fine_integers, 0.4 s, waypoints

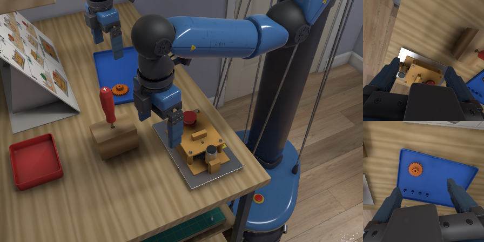R 461 -250 156, 0 0 -100, 0 -100 0, 94. L 562 115 178, 0 0 -100, 0 -100 0, 94. Base. Camera 863 533 723, -46 -53 -72, -75 66 0
46150,-25008,15584,-31406,1,8,9400,56164,11512,17832,-31404,1,9,9400,0,0,0

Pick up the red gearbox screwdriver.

46144,-24923,15614,-31416,0,3,9400,57296,212,22740,-30998,5043,-74,5600,0,24,1
